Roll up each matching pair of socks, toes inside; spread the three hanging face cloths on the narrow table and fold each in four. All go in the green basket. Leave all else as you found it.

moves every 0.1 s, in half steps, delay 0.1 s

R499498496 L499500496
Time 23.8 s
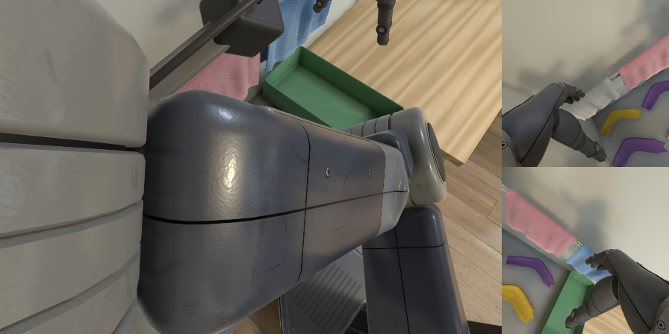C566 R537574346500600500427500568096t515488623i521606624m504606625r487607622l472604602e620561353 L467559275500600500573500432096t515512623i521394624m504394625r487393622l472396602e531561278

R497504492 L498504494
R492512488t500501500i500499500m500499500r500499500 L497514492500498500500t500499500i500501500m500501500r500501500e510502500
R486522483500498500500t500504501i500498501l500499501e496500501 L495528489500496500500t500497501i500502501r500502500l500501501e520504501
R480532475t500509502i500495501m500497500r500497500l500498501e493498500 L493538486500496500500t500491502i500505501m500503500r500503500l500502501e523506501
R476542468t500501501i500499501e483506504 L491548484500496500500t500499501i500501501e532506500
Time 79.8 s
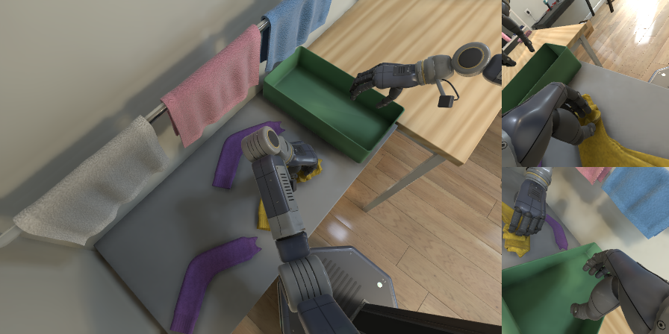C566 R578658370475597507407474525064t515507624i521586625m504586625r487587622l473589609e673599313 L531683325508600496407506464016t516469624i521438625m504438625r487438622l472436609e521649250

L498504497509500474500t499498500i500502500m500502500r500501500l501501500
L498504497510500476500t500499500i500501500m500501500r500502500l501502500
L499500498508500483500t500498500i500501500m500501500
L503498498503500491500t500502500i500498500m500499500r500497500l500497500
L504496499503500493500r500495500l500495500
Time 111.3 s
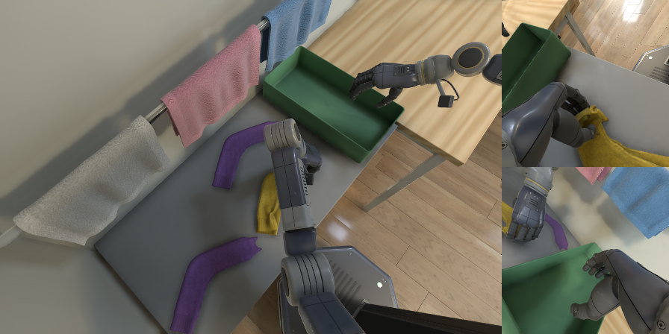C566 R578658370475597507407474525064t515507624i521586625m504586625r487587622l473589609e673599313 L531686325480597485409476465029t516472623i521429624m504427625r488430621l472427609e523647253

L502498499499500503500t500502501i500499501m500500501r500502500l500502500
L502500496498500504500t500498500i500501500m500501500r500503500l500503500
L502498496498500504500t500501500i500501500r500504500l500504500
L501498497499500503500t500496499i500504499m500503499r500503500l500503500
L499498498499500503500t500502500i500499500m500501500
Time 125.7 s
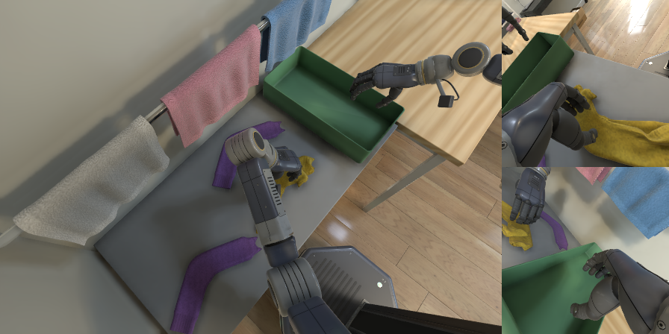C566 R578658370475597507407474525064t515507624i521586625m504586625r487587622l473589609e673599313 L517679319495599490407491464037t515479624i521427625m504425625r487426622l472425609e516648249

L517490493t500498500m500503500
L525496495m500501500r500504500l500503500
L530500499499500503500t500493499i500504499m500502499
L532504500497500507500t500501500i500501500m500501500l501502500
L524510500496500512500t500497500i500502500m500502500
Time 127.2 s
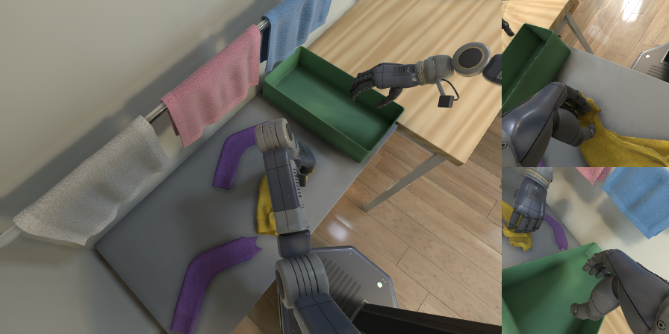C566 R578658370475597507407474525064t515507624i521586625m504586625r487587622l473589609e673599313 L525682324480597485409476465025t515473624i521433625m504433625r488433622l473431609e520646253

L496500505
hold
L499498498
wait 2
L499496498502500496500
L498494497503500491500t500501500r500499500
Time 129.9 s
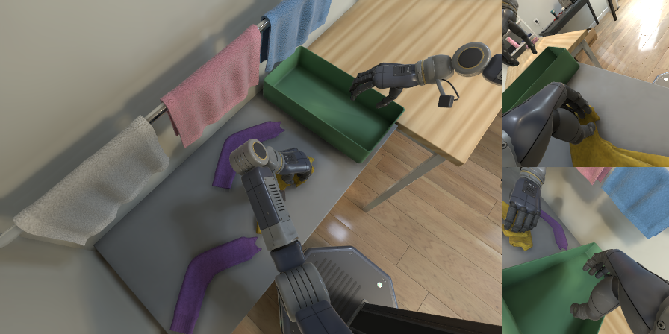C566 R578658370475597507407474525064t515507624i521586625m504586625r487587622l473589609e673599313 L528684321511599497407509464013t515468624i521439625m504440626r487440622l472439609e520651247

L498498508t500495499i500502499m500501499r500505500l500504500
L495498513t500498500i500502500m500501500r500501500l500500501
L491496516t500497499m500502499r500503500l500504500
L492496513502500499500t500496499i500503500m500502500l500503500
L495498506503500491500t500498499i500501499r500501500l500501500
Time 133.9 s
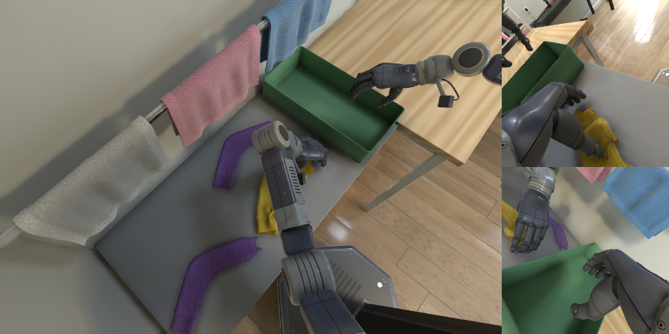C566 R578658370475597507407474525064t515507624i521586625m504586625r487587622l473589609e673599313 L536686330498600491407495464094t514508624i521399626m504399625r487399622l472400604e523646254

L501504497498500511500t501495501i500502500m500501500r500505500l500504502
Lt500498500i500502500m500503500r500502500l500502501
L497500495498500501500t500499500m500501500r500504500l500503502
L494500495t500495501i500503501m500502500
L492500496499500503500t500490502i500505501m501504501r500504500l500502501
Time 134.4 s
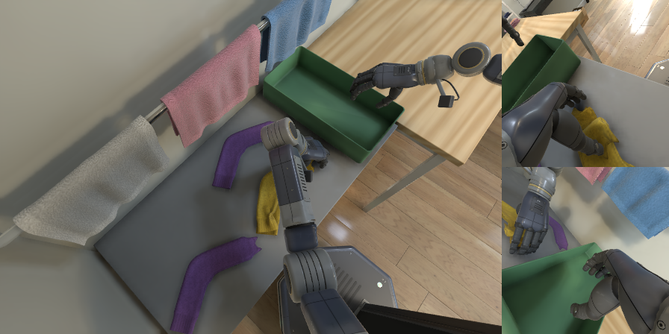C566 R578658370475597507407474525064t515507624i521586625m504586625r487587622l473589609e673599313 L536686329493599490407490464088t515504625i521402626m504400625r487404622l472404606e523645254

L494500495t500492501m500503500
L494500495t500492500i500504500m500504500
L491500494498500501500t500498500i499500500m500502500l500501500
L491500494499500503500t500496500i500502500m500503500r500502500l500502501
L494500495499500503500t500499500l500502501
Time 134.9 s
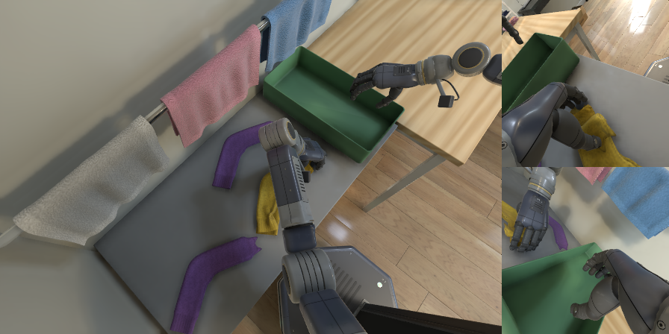C566 R578658370475597507407474525064t515507624i521586625m504586625r487587622l473589609e673599313 L534686329492599489407488464074t515494626i521407627m504403625r487406622l472406607e523646254

L494500495499500503500t500496500i500503500m500504501r500502500
L494500495498500504500t500500499i500501499m500502500
L494500495t500497499i500502499m500503500r500502500l500501501
L494502495499500503500t500500499r500502500l500502501
L494502495499500503500t500494499i500505500m500506500r500505500l500504501
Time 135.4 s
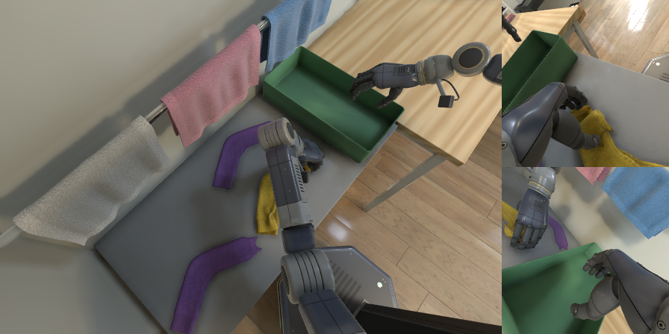C566 R578658370475597507407474525064t515507624i521586625m504586625r487587622l473589609e673599313 L532686328489599489408486465067t515490625i521410626m504406625r487409622l472408608e522646254

L492500496498500504500t500497499m500506500r500506500l500505501
L492500496498500504500t500493499i500506500m500508500r500506500l500505501
L494500495t500492499i500508499m500508500r500507500l500506500
L497500495499500503500t500491499i500508499m500507500r500506500l500506500
Lt500491499i500508499m500507500r500507500l500507500
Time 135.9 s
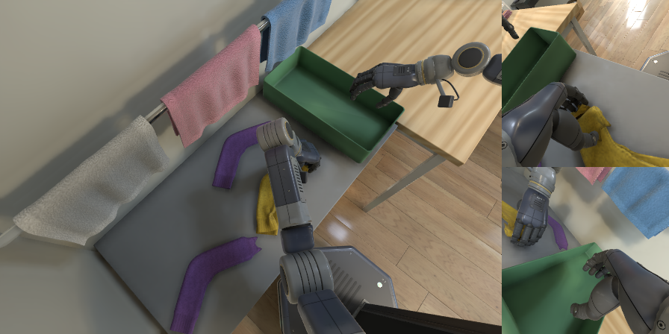C566 R578658370475597506407474525064t515507624i521586625m504586625r487587622l473589609e673599313 L530686327487598488408484465049t515481624i521420625m504416625r487418622l472416610e522646254

Lt500492499i500507500m500507500r500507500l500506500
Lt500494499i500506500m500507500r500507500l500506500
Lt500509501i500498501m500502501r500499500l500499500
Lm500499501
L498498497t500507501i500498500m500500501r500498500l500498500
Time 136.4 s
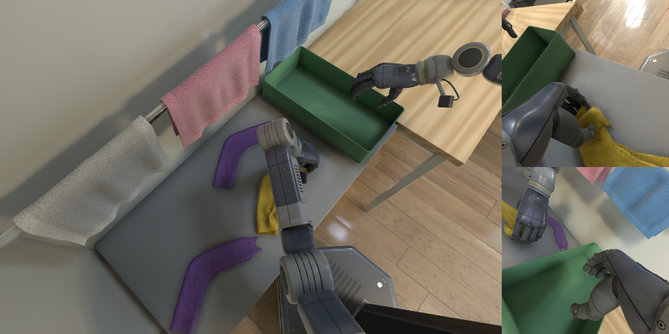C566 R578658370475597507407474525064t515507624i521586625m504586625r487587622l473589609e673599313 L530686327486598488408483465037t515477624i521426625m504424625r487425622l472423610e522646254

L495498496m500501500
L495498496498500501500t500498500i500502500m500501500r500506500l500506500
Lt500493500i500504500m500502500r500506500l500506500
L498498497t500498500i500501500m500501500
Lt500501500m500501500r500498500l500497500
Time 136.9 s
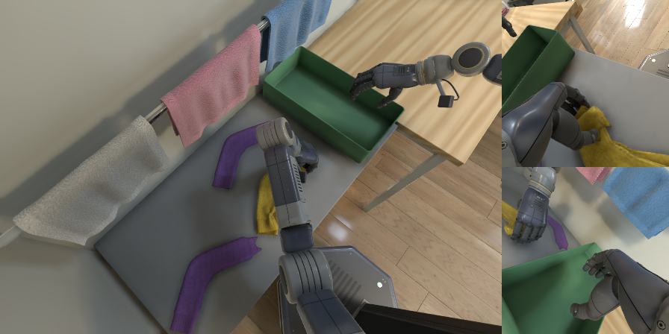C566 R578658370475597507407474525064t515507624i521586625m504586625r487587622l473589609e673599313 L529686327486598487408482465036t515478624i521427625m504425626r487429622l472427609e521645254

Li500498500
hold
hold
hold
Rt507503501i500505500m500502501
Rt533520499i501520496m500513502r500506500l500501500
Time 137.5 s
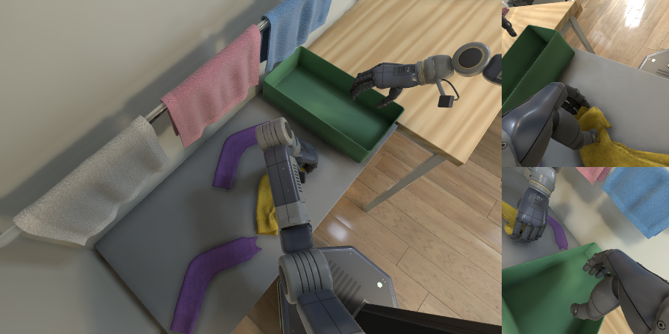C566 R578658370475597507407474525064t516507625i521587625m504586625r487587622l473589609e673599313 L529686327486598487408482465040t515481624i521426625m504425625r487426622l472423610e521645254

Rt552545486i503535489m500533499r499517499l497508497
Rt548566467i505543479m500552486r497539490l493517492
Rt516574454i504535477m500551477r496545483l489529480
Rt488558460m501528484r496537479l490527479
Rt484531478i501510490m501512490l494519482
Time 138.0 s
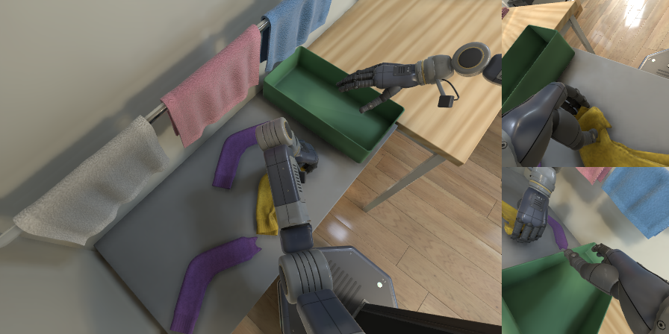C566 R578658370475597507407474525036t569592581i526639601m504648608r483636607l463615594e673599313 L529686327486598487408482465040t515481624i521426625m504425625r487426622l472423610e521645254

Rm500506494r499508491l498507492
Rt495503499i500502498r500504496l499503496 Lt500499500i500501500m500501500
Rt496501501i500501499 L501500497501500502500l501501500
Lm500501500r500502500l501500500
Rt499500500 L499498496499500503500t500498500i500501500r500506500l500506500
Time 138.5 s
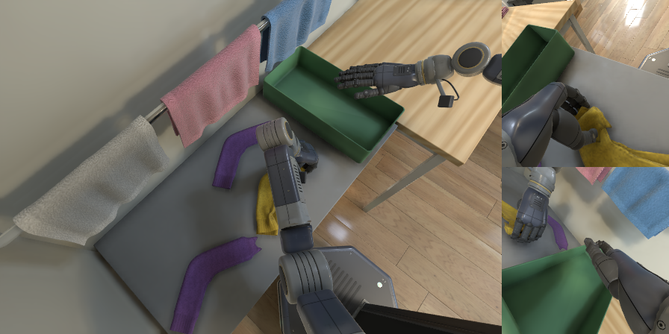C566 R578658370475597507407474525030t556603575i526643597m504654602r483645598l460622587e673599313 L529686327485598487408481465038t515480624i521427625m504426625r487426622l473423610e521646254

Lt500493499i500503499m500502499l500506500
Rr500500499 L498498497499500503500t500496500i500504500m500505500r500503500l500503500
L497498495498500504500t500498500i500501500m500502500r500502500l500503500
Rr500500499 L497498495499500506500t500495500i500503500m500502500r500502500l500503500
L497500495t500500501i500501500m500501500r500503500
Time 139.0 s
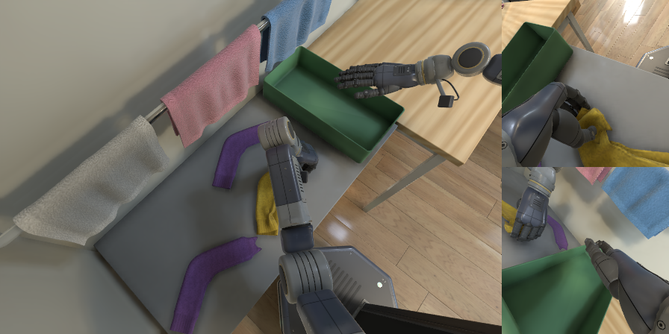C566 R578658370475597507407474525030t555604574i526643597m504654602r483645597l460622587e673599313 L528686326482597486409478465030t515475624i521430625m504430625r487432622l472430610e521645254

L497498495502500499500t500498500i500502500m500502500r500503500l500503500
L494496495502500492500t499498500i500502500m500504500r500503500l500503500
Rr500500501 L493496493506500484500t500496500i500504500m500505500r500503500
L491496494509500477500t500496500m500505500r500503500l500503500
L491494494511500473500t500496500i500504500m500505500
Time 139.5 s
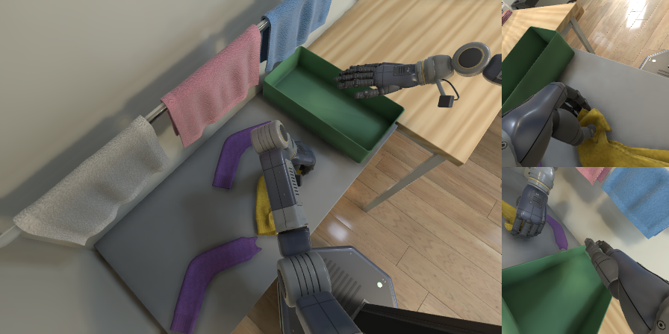C566 R578658370475597507407474525030t555604574i526643597m504654602r483645597l460622586e673599313 L527685326492599490407489465021t515471624i521434625m504435625r487436622l472434610e520647252

L491492494510500472500i500504500m500503500
L491494494510500472500i500501500m500501500r500503500l500503500
L491496494510500472500t500494498i500502499m500502499r500504500l500504500
L494496495511500473500t500499500i501500500m500501500
L492496496511500473500t500495499i500503500m500502500r500503500l501503500
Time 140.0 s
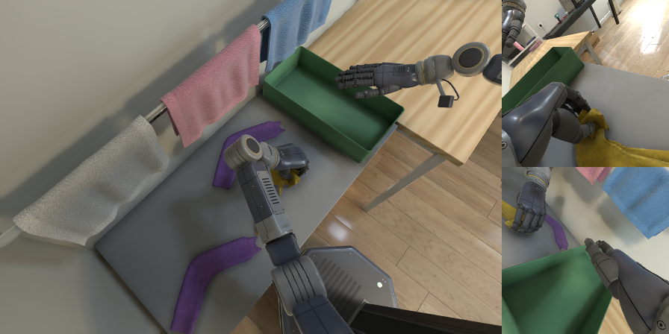C566 R578658370475597507407474525030t555604574i526643597m504654602r483645598l460622586e673599313 L526684325519598500408518465012t515465623i521437625m504439625r487441622l472439610e518648249

L492498496510500472500t501492498i500505499m500502499
L492496496510500472500t500502500i500501500m500499500r500496500l500496500
L491496494510500476500t500505501
L491496494508500480500t499508502i500498501
L491498494504500485500t500504501
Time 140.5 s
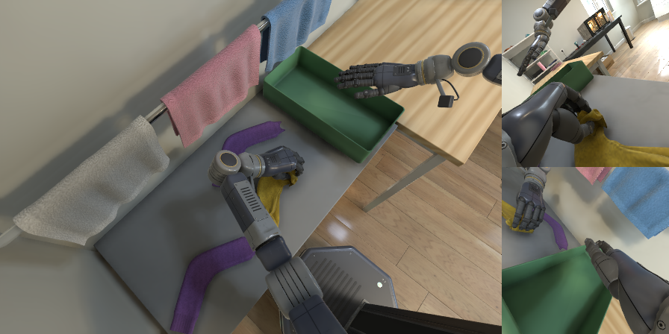C566 R578658370475597507407474525030t555604574i526643597m504654602r483645598l460623586e673599313 L524683325542590509416543468014t515468624i521439625m504438625r487438622l472436610e515648249

L491496494503500493500t500501500
L490496492502500496500t500499500
L490496492
L491496494
L494498495
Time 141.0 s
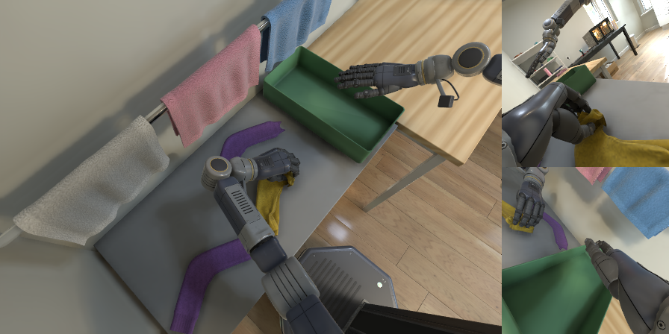C566 R578658370475597507407474525030t555604574i526643597m504654602r483645598l460623586e673599313 L522682323546588510417547468015t515468624i521438625m504438625r487437622l472436610e514647249

L497500495
L498498497502500499500
L501498497
hold
hold
hold
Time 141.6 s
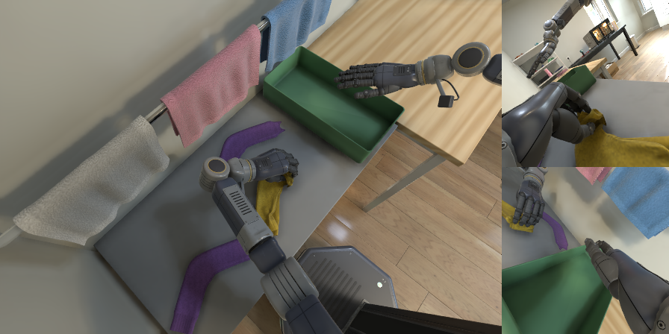C566 R578658370475597507407474525030t555604574i526643597m504654602r483645598l460623586e673599313 L521682323546588511418547469015t515468624i521438625m504438625r487437622l472436610e514648249

R500494493501498497500l500501498
R499488488500494493500
R500482483499488488500
R499480477500484486500
R497482471500482483500l499502498
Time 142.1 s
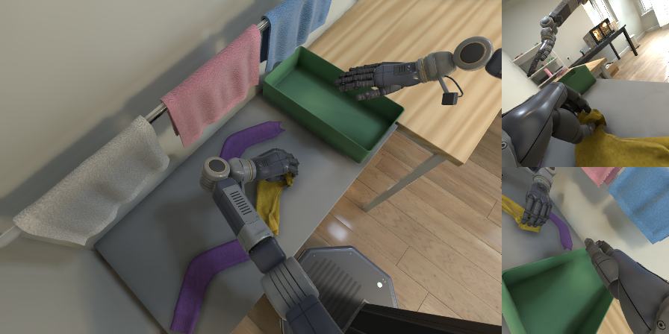C566 R578655367482598505403482517030t555604574i526643597m504654602r483645598l461622587e673593316 L521682323546588511418547469015t515468624i521438625m504438625r487437622l472436610e514648249

R495484467499480481500
R492486467498480479500
R489488466498480479500l500501498e474448532
R486492466498478479500e469450536
R484496465498478479500l500499500e467462537
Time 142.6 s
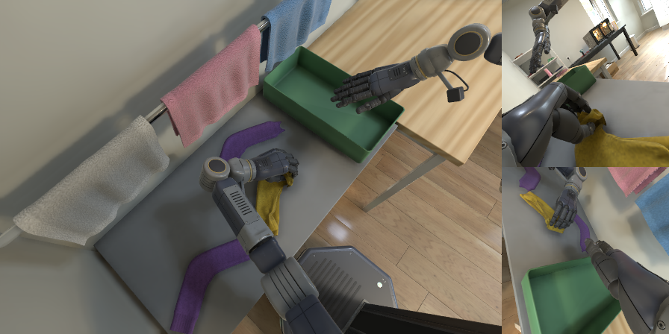C566 R577652358501600502400501497030t555604574i526643597m504654602r483645598l460623584e667580323 L521682323546588511418547469015t515468624i521438625m504438625r487437622l472436610e514648249

R481498469500480478500l500499501e461466542
R479500469500480478500
R474510465502482482500
R468522461503484483500e454494543
R465536459503484483500e447510551
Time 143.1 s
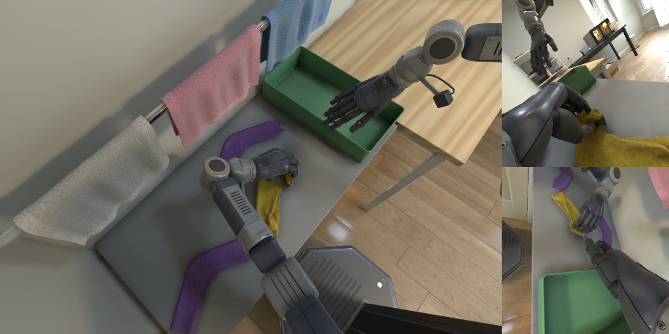C566 R570655348522597506405522478030t555604574i526643597m504654602r483645598l460623585e655573334 L521682323546588511418547469015t515468624i521438625m504438625r487437622l472436610e514648249

R462546456505484482500e438510555
R463550457505484482500e424504555
R465548463504486485500
R472542470504488488500
R480536477503492493500
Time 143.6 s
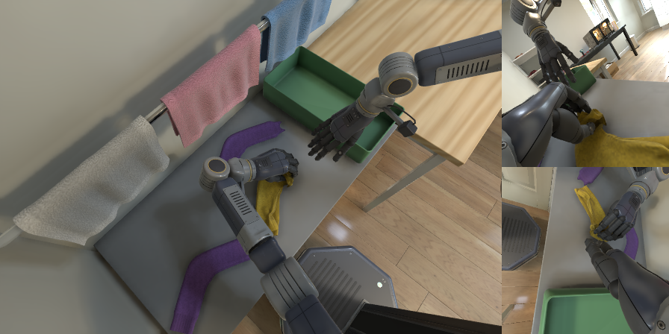C566 R562669339535593513413537467030t555604574i526643597m504654602r483645598l460623585e636575347 L521682323546588511418547469015t515468624i521438625m504438625r487437622l472436610e514648249

R482532484 L501498497
R482530488
R483528492500500500500e473516514
R481524494e472514512
R481520494e478516510
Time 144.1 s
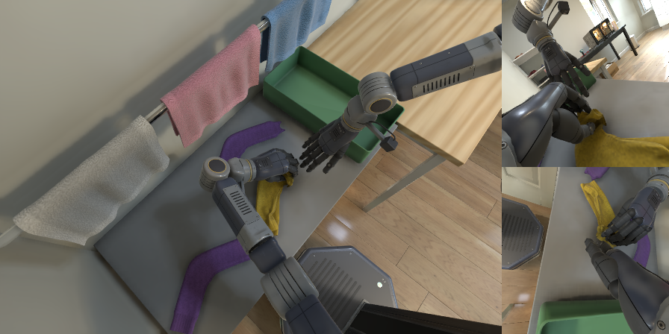C566 R557676337535593513413537467030t555604574i526643596m504654602r483645598l460623585e627580351 L521682323546588511418547469015t515468624i521438625m504438625r487437622l472436610e514648249

R485518493e481514508
R487512495
R487506495
R488502493
R491502494
